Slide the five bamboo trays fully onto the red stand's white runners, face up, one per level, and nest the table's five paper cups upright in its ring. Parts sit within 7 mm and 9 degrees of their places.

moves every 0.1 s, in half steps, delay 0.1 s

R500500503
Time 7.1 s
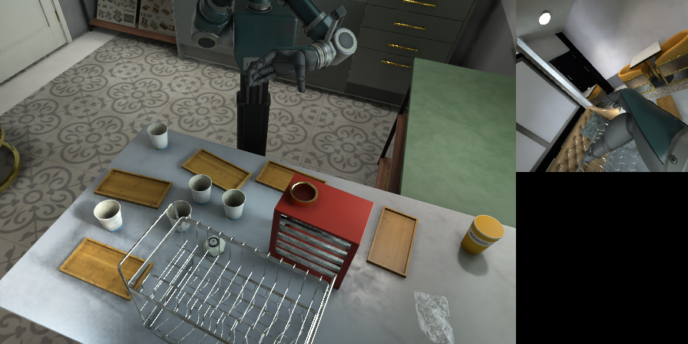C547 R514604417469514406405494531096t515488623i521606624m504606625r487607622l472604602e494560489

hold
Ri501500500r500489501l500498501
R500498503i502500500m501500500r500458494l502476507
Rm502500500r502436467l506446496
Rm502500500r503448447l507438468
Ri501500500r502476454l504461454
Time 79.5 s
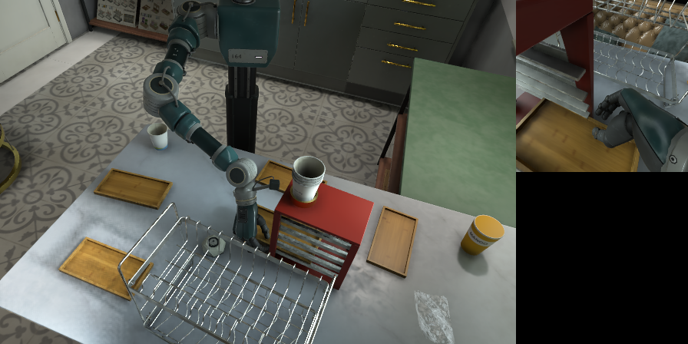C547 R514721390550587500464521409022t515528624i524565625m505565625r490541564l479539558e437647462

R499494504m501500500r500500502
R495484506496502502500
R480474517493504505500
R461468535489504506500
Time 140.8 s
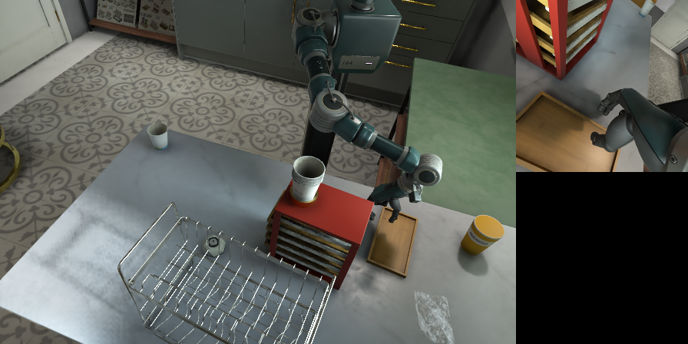C547 R609723416516597479413523543042t515519624i523575625m506575625r490540566l478539559e558653459

hold
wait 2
R499498502
hold
hold
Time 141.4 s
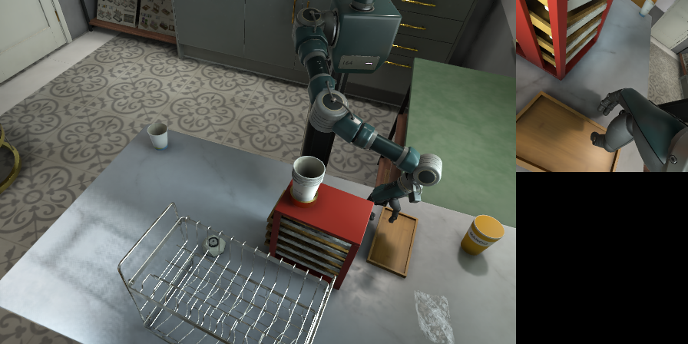C547 R608723416516597479412523542042t515519624i523575625m506575625r490540566l478539559e558653459

hold
R503510503498500499500t500503500i500498500m500498500
R503524503t500505500i500496500m500495500
R503536503
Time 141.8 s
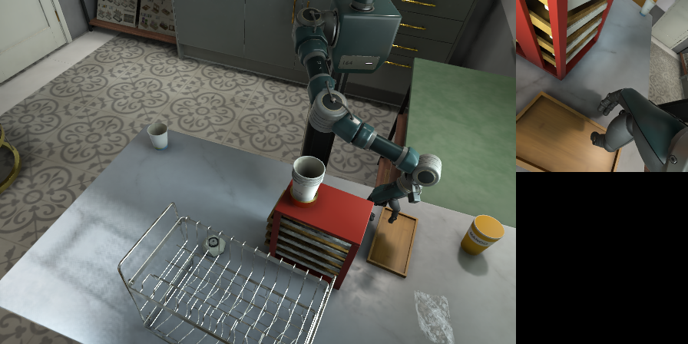C547 R608725416516596479413524542040t515520624i523574625m506574625r490540566l478539559e557654459

R503540503501502498500t500504500i500496500m500496500
R503538503t500503500i500496500m500496500
R502528501t500503500m500496500
R500514503t500503500i500496500m500496500
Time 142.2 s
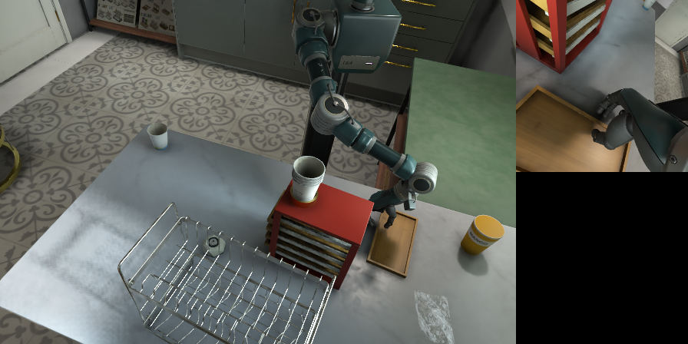C547 R609732416516596479413524543029t515525624i523569625m506568625r490540566l478539559e560657461

Rt500503500m500497501
Rt500503500i500497500m500497501
Rt500504500i500497500m500497501
Rt500504500i500497501m500497501
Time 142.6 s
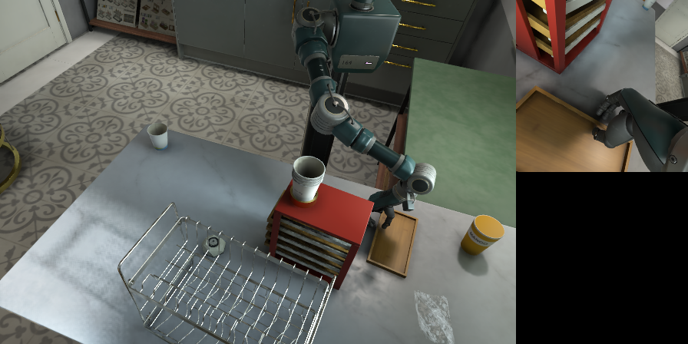C547 R608733416516597479413524543021t515528624i523565625m506563624r490540566l478539559e560658461

Rt500504500m500497501
Rt500504500i500497501m500497501
Rt500504500i500495500m500496500
Rt500504500i500495500m500496500
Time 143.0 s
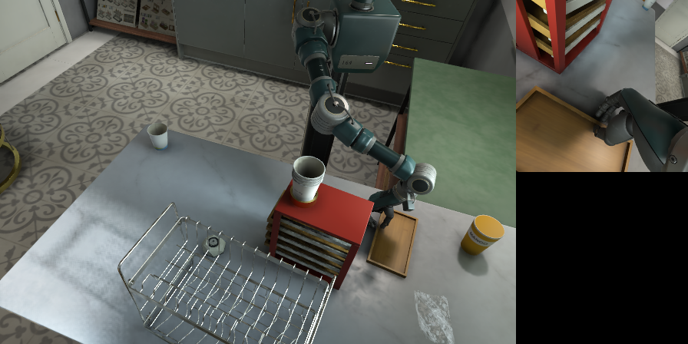C547 R608733416516597479413524543012t515533624i523562626m506558625r490540566l478539559e560658461

Rt500504500i500495500m500496500
Rt500504500i500496500m500499500
Rt500499500i500495500m500502500
Ri500495500
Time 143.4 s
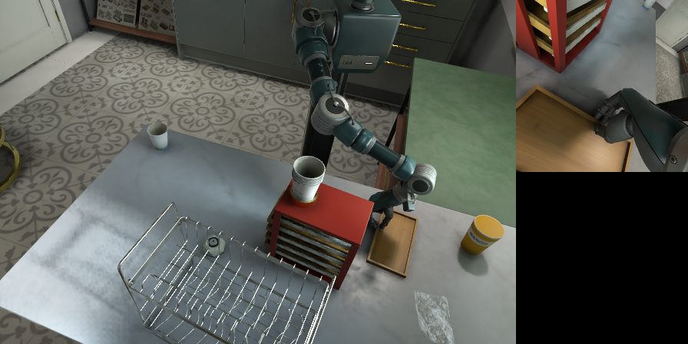C547 R608733416516596479413524543005t515535625i523556625m506555625r490540566l478539559e560658461

Rt501510497i499497499m500497499
R503504503t502525491i498492496m500490496r500500497l501500498
Rt504536483i497487493m499485493
Rt505536482i497484492m499485492r500500497l501501497
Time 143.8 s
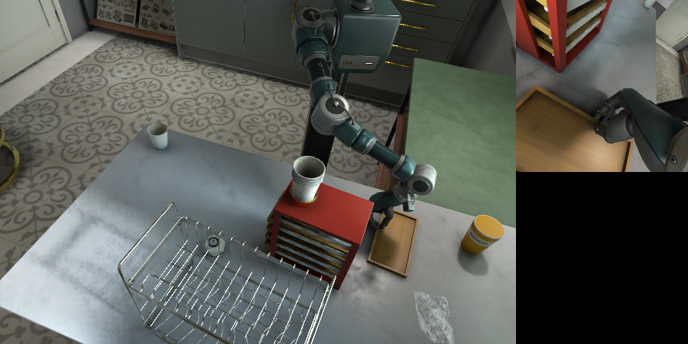C547 R609733416516596479413524543003t515537624i523554625m507554624r490540564l479539558e560658461

Rr500500497l502498498
Ri495484492l501499497
Rm503484492
Rt504536482m504484491
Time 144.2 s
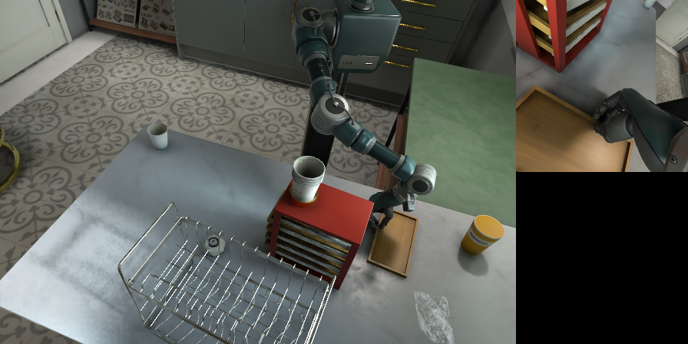C547 R608733416517596479413524543002t516537624i525553625m501554624r490540561l480538555e560658461

hold
Rt503535482m499485492
hold
hold
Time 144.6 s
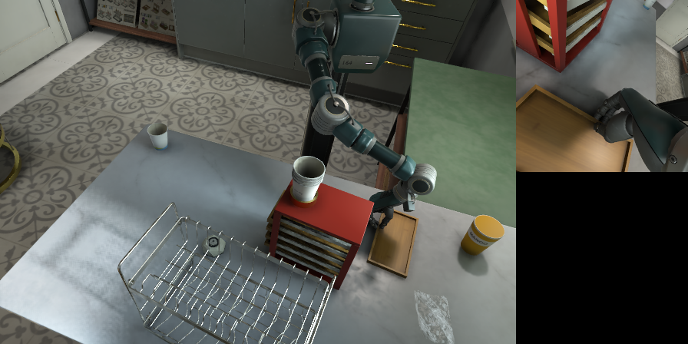C547 R609733416517596479413524543002t516537624i524553625m504554624r490540561l479538554e560658461

hold
hold
R502486504
R500468503
R502446501
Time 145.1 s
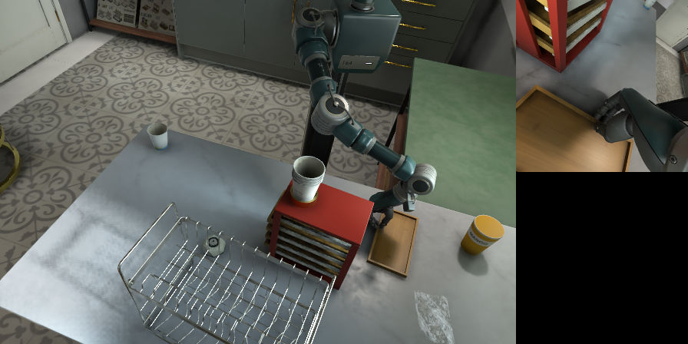C547 R609733416517596480413524543001t515537624i523554625m503554624r490540561l479538554e560658461

R500438503
R500442503
R500458503
R502478501
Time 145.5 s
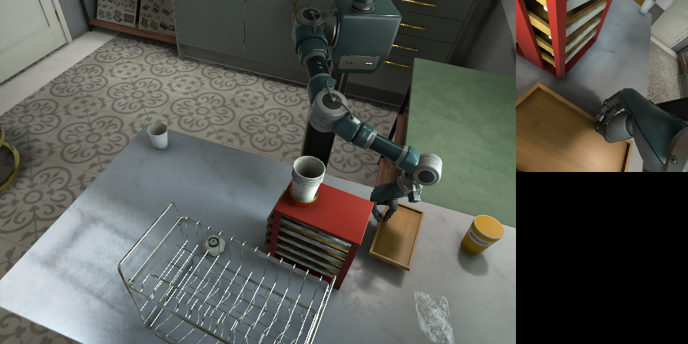C547 R608722416517596479413524543001t515537624i523554625m503554624r490540561l479538554e557652459

R502492501
hold
hold
R491492513500494500500
R483484525500486500500
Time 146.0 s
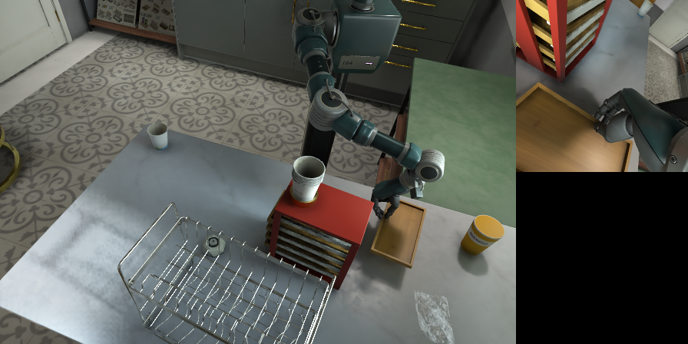C547 R609719416517596480413524543001t515537624i523554625m503554624r490540561l479538554e556651458

R469474539500476500500e438478492
R460466550500468500500e426466491
R447458558500462500500e414448492
R442452561502460501500e415424495
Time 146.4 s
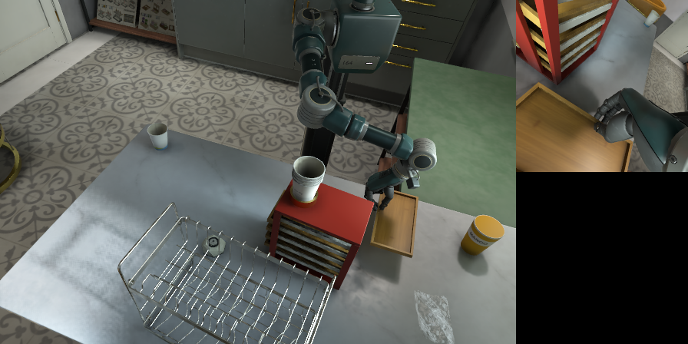C547 R603715422519596482408524530001t515537624i523554625m503554624r490540561l479538554e545647457

R433446561502460501500e418414500
R428442559502462501500e407428512
R420440555502464501500e401444523
R417436547500466500500
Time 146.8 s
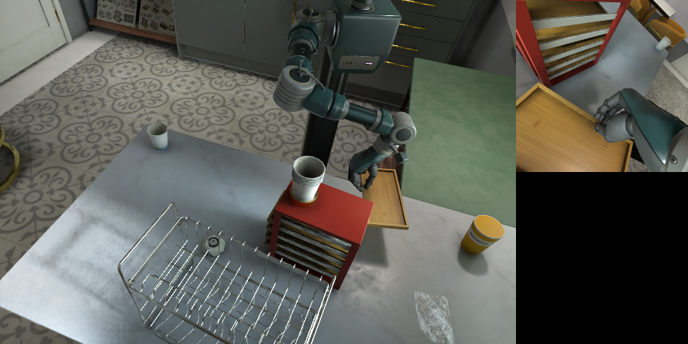C547 R590705434523597488403524504001t515537624i523554625m503554624r490540561l479538554e527633458

R415436543500470500500
R413434536500474500500
R412436532500476500500
R410434528500476500500
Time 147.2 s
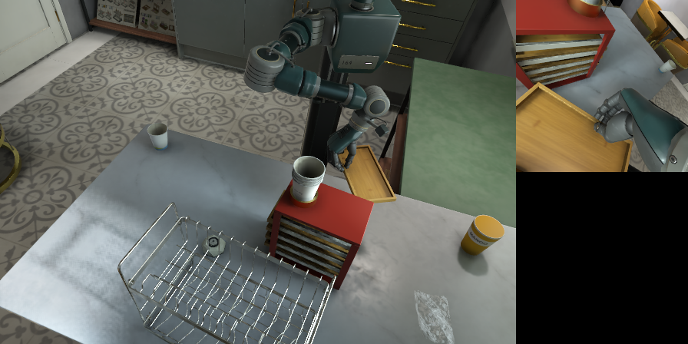C547 R573692443526596493404524483001t515537624i523554625m503554624r490540561l479538554e507623466

R407436525500478500500
R405438521500480500500
R403440514501480498500
R401442510500480497500
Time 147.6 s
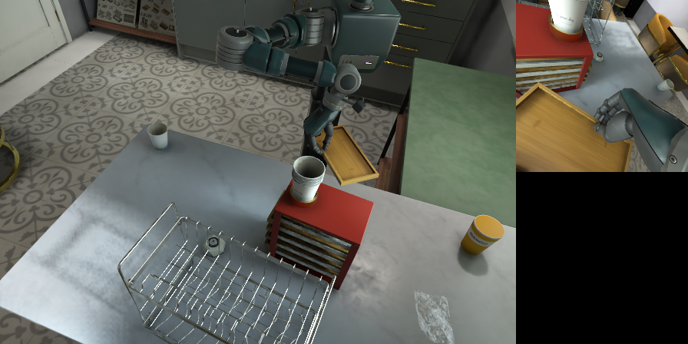C547 R554679448527596497408525469001t515537624i523554625m503554624r490540561l479538554e486618482

R400446506498480499500
R398450502500480500500
R396456495500480500500
R394462488500480500500
